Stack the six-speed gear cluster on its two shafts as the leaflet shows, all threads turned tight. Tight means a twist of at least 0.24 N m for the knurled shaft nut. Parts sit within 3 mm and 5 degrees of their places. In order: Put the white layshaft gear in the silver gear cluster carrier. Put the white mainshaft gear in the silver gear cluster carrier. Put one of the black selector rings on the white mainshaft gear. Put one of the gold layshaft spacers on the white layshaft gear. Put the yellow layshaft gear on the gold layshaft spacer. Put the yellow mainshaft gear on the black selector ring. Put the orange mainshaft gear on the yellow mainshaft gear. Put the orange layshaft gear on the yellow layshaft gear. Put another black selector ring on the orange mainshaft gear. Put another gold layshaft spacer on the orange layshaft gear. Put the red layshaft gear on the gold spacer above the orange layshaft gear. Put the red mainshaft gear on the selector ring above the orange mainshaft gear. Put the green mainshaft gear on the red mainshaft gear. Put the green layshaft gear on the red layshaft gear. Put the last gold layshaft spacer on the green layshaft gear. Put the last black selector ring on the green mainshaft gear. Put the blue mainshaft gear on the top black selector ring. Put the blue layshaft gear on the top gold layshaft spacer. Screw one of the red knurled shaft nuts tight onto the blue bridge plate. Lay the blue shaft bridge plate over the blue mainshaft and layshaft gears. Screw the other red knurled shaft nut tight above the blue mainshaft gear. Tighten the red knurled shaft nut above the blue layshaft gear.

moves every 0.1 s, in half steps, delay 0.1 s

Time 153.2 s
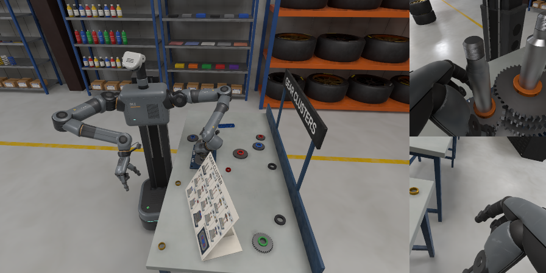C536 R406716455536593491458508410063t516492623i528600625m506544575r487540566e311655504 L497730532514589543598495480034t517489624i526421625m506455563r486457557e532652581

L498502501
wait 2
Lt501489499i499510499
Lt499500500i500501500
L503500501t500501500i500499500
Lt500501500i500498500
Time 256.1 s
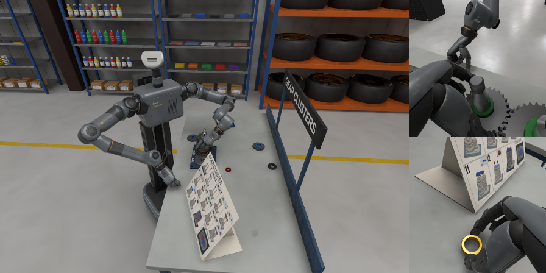C536 R458750485533591526549507413015t516524623i525568625m506544568r487540560e352663486 L500716533471591531568496574061t517506624i528402625m506457574r487460566e543683622

L521450488
R500494500m500501498r500501498 L534456489500498500500
R501484502 L550476493500492500500
R505472504500498500500e503480498 L561494498500482500500
R510464508500496500500m500500499r500502499e502474496 L560506501500472500500
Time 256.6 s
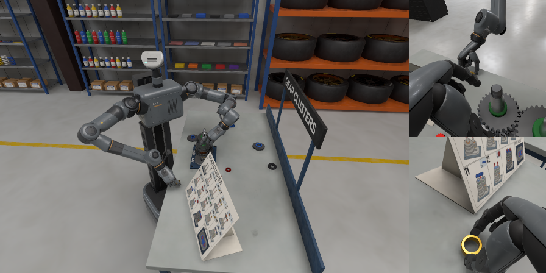C536 R458749485533591526549507413016t516524624i525568625m506545564r487541557e351662486 L508706530471591530566496575061t517506624i528402625m506457574r487460566e544679619

R512460511500494500500e502474499 L554510502500464500500
R516456513500492500500 L549512501500462500500
R521458517500486500500 L546510501500464500500
R522466519500480500500 L546514501502464499500
R524470518500476500500 L546514501502462499500
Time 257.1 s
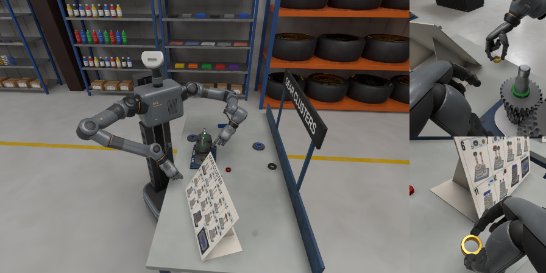C536 R462738488531591528556507417016t516524624i525568625m506545563r486543556e353655486 L522708530462590520539496592061t517506624i528402625m506457574r487460566e544677630

R524472518500476500500 L544516502500462500500
R524472518500476500500 L543516503499464498500
R523472521500476500500 L544514502499464498500
R523474521500474500500 L544516502500464500500
R525474519500474500500 L544518502500464500500
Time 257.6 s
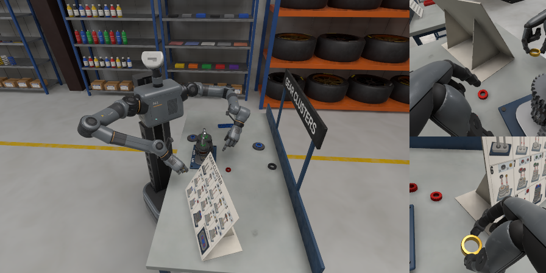C536 R469730494523591534573507432016t516524624i525568625m506545563r486543556e357649484 L535712530458591506504496600061t517506624i528402625m506457574r487460566e542674639

R525474517500476500500 L544516502502464499500e495478525
R524474518502476499500 L544514502502462499500
R522474519502476499500e534460497 L543516503500462500500
R525472519500476500500e541456497 L543516503500464500500
R525472519500476500500 L543516503500464500500
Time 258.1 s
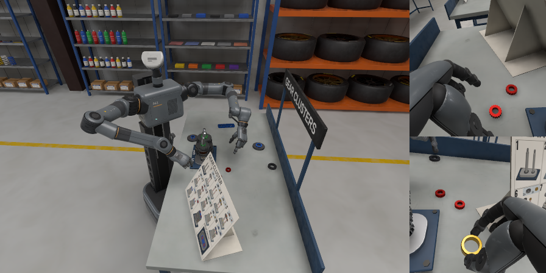C536 R475723499515591539587507452016t516524624i525568625m506545563r486543556e364641482 L547717529458590491469495595061t517506624i528402625m506457574r487460566e540669645

R525474519500476500500 L544516502499462498500
R525474519500476500500 L543518500501462497500
R525474519500476500500 L542514501502464499500
R524474518500476500500 L543516503500464500500
R523474521498474501500 L542516501500462500500
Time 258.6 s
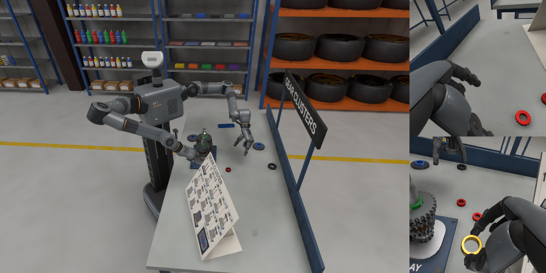C536 R482716505506591542596506473016t516524624i525568625m506545563r486543556e376629483 L560721529464591478438495578061t517506624i528402625m506457574r487460566e539669647

R523474521501474502500 L542516501500462500500
R523474521501476502500 L543516500500462500500
R523474521500476500500 L543516500502462499500
R524474522500474500500 L540516499502464499500
R524474522502474499500 L542516501499464498500
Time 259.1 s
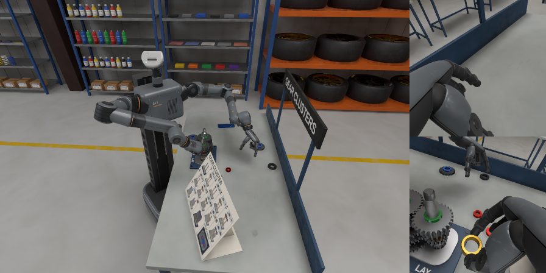C536 R488709510495591541600507496016t516524624i525568625m506545563r486543556e384629482 L572725529474591467415494552061t517506624i528402625m506457574r487460566e539676646

R523474521502476499500e531514496 L542516501499464498500
R523474521500476500500e535508498 L540516499500462500500
R526472521500476500500e538510499 L542514498500462500500
R524474522500476500500 L542516501502464499500
R523474521500476500500 L540516499502464499500
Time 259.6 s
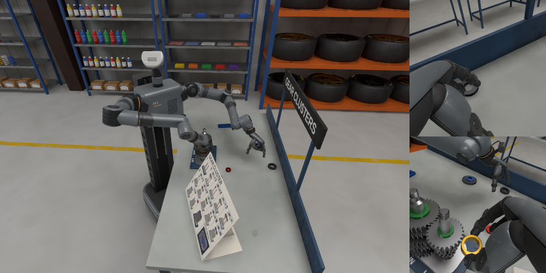C536 R495702516486591539598506520016t516524624i525568625m506545563r486543556e393633481 L584730529487591460402494519061t517506624i528402625m506457574r487460566e538684640

R523474521502476499500 L540516499500464500500
R526474521502476499500 L540516499500464500500
R526474521500478500500 L545516499502462499500
R523474521500482500500 L549518498502462499500
R522474519500486500500 L549518498500470500500
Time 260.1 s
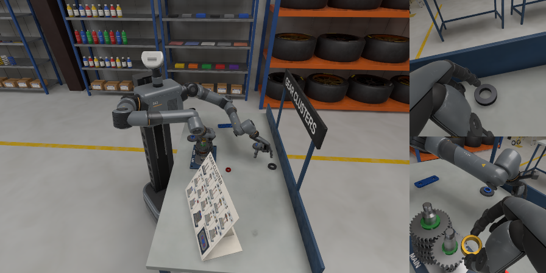C536 R501695522477591535591506542016t516524624i525568625m506545563r486543556e404636482 L597734529502591458402494483061t517506624i528402625m506457574r487460566e538692630

R519478518500490500500e529492512 L547516498500482500500
R513484513 L533512499
R506492506 L514506500501498497500
R501496502500500500500
L498498501500500500500
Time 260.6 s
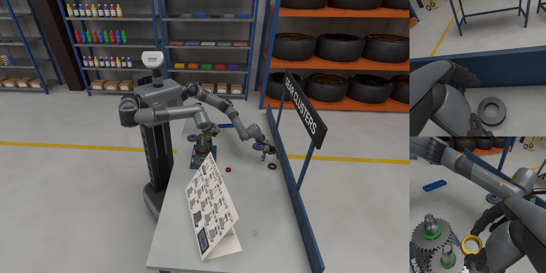C536 R506690526475591533587506549016t516524624i525568625m506545563r486543556e410635484 L607738528508591459405495468061t517506624i528402625m506457574r487460566e538694622

hold
hold
R490500514 L505508497t500495500i500505500
R479500526499500503500 L510514493
R474502529 L512518492t500496500
